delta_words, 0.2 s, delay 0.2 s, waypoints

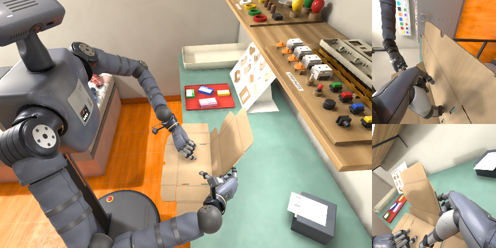R 86 682 485, -27 36 89, 96 12 24, 74, tips 15 -12 123, 16 109 122, 6 43 75, -10 40 66, -21 39 60. L 1 800 680, 73 69 -2, 1 1 100, 38, tips 13 -10 125, 15 -82 125, 6 -44 74, -10 -40 66, -21 -39 60. Base. Camera 1664, -3 68 74, 100 4 0

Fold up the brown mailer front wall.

R left 70 down 12 near 2 tipnear 10 ccw 2 tipright 9 close 3t500500500i500493503m500500500r500500500l501500500 L down 16 away 3 tipaway 1 tipleft 2 close 2t513497500i505499501m500500500r500500500l500500499 B500500500
